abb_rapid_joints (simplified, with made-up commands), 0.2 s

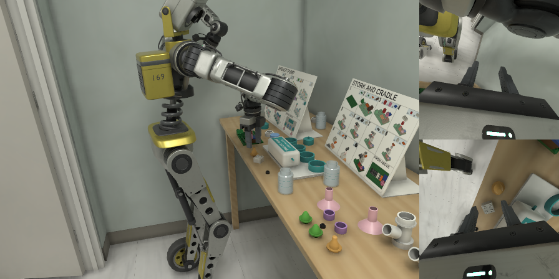R joints 61 53 -96 134 -123 82 -34, 264 -167 75, 0 1 -100, 88 48 1, 52. L joints 159 27 -136 138 -25 87 -116, 156 204 352, -49 38 -78, 9 92 39, 46. Torso joints 455. Base. Camera -241 -1232 552, 27 89 -36, 94 -32 -9
T_ROB_R: MoveAbsJ [61.4,53.4,-96.0,134.4,-122.8,81.6,-34.3], v10, fine, tool0;
T_ROB_R: g_MoveTo 51.9;
T_ROB_L: MoveAbsJ [158.8,27.0,-135.7,138.3,-24.7,87.5,-116.0], v10, fine, tool0;
T_ROB_L: g_MoveTo 45.7;
Set_torso [454.7];
Set_base [0.0,0.0,0.0];

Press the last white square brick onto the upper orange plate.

T_ROB_R: MoveAbsJ [60.3,58.4,-98.0,133.2,-125.0,77.6,-43.2], v200, fine, tool0;
T_ROB_L: MoveAbsJ [158.8,27.0,-135.7,138.3,-24.8,87.5,-116.1], v10, fine, tool0;
Set_base [0.0,0.1,0.0];
